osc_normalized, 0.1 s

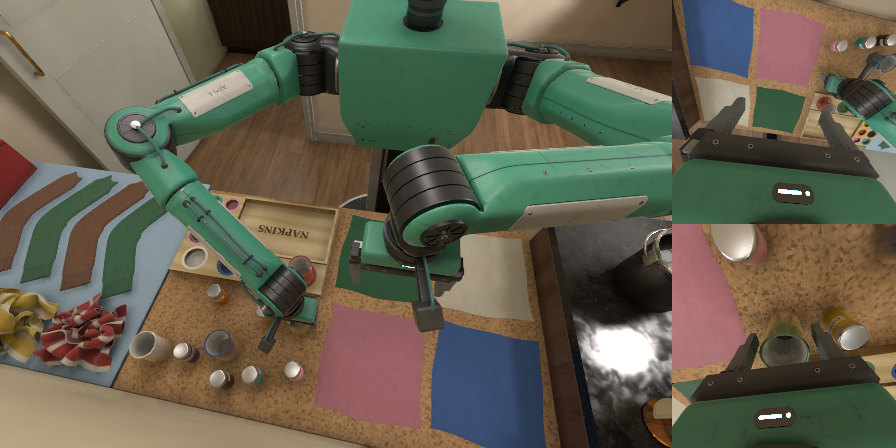R 583 -194 49, 0 0 -100, -1 -100 0, 78. L 578 3 375, 0 0 -100, 0 -100 0, 110. Base. Camera 762 -43 817, -51 -12 -85, -18 98 -3

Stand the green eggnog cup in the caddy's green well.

[0.000, 0.000, 0.000, -0.001, -0.006, 0.000, -0.43, 0.000, 0.000, 0.000, 0.000, 0.000, 0.000, -1.00, 0.000, 0.000, 0.000]
